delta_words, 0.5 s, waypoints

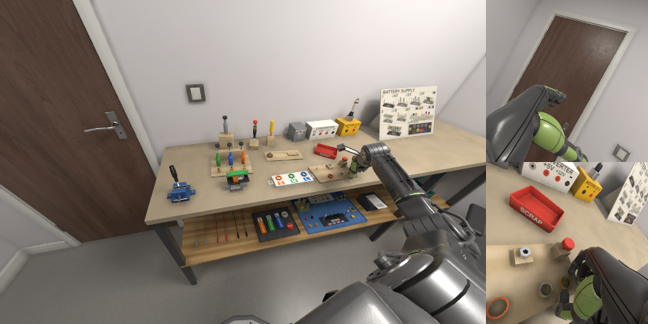R 507 531 561, 0 100 0, 54 0 84, 18, tips 16 24 107, 17 70 107, 6 43 74, -10 40 66, -22 39 59. L -411 54 157, 23 16 96, 87 41 -28, 96, tips 15 12 123, 21 -106 124, 4 -106 125, -13 -107 122, -28 -104 102. Base. Head -25 39. Camera 1389, 0 63 78, 100 0 0

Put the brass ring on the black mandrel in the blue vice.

R down 4 tipaway 0 open 1t500500500i500499500m500500500r500500500l500501500 L near 1 tipaway 0 B500500500
